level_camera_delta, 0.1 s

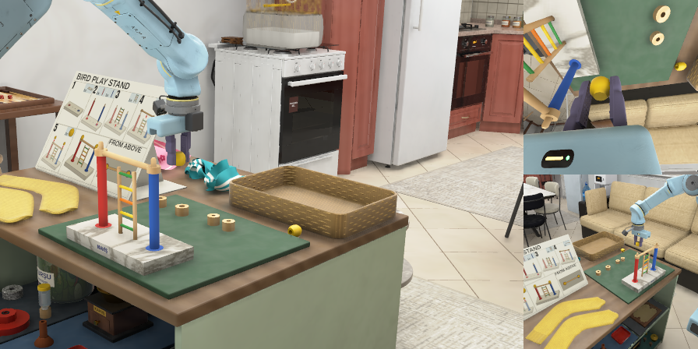R -147 358 1397, 1 100 0, 64 -1 76, 26. Camera 1311, 1 27 96, 100 -3 0

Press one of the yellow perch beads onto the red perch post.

R461467498500500501474
